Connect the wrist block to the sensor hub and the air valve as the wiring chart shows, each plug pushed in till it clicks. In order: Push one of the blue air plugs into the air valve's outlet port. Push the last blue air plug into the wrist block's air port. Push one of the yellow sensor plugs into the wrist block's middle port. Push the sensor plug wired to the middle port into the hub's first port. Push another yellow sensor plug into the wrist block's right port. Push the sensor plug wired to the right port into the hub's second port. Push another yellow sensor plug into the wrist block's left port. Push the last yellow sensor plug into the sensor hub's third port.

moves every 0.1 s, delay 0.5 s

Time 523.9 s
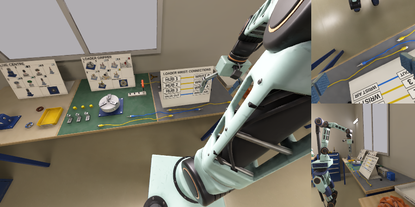C552 R576598346500600501400500508138e535499274

hold
B502498501
B506494505
B511488510
B517482515
B522476520
B526472523
B530469525
B532467527
B532466528
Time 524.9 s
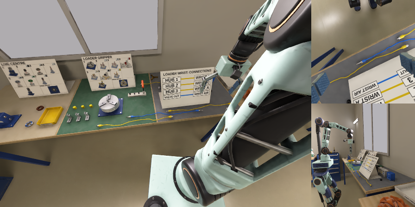C552 R576597347500600501400500508138e535499274

B532467528
B531468527
B528470525
B524474522
B520479518
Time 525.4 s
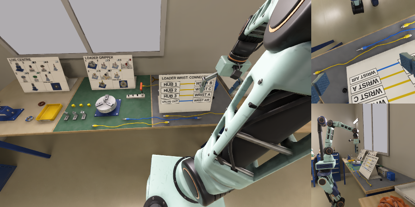C552 R576598346500600500400500508138e535499274

B516484514
B510489509
B504495504
hold
hold
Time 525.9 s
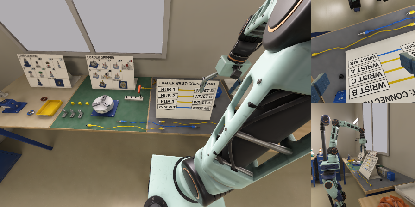C552 R576598347500600500400500508138e534499274

hold
hold
R499505499500505500483
R498512498500511500466
R497519498500518500500
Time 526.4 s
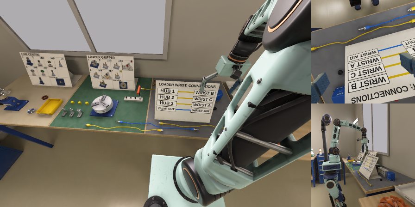C552 R576597347500600500400500508138e535499274

R496525497500523500460
R495529496500527500500
R495531495500529500471
R495532494500530500500
R495533494500530499473
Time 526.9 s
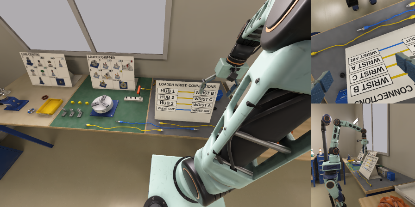C552 R576602346500600500403500524114e534499276

R494534494500529499500
R493535493501529500472e488508520
R494536491501529500500
R495537490500529500500
R496538489500529500500
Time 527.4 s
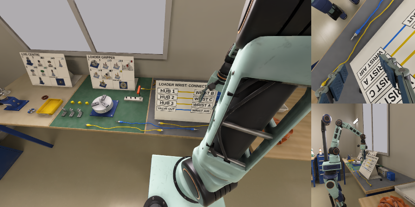C552 R573620343500600500430500571064e531501283

R497538489501529500500
R497536488501528500500
R496534487501525500500
R497527489501519500500
R498518492500513500500
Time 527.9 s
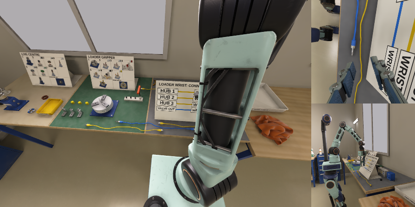C552 R570641337500600499480501598036e525507297

R499508496500506500500
hold
R500500500
hold
R500501500500499500494
